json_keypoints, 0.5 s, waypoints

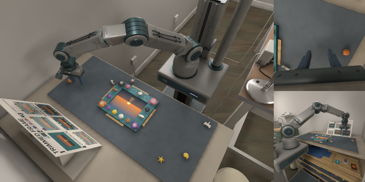R 531 -432 94, 1 0 -100, 34 -94 0, 45. Base. Camera 817 228 864, -45 -37 -82, -59 81 -4
{"arm": {"points": [529.9, -431.3, 213.9, 519.6, -401.1, 93.8, 541.7, -461.9, 94.0]}, "base": [0.0, 0.0, 0.000]}

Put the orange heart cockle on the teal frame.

{"arm": {"points": [524.4, -544.1, 198.1, 500.5, -524.2, 77.8, 550.3, -565.7, 78.5]}, "base": [0.0, 0.1, 0.000]}
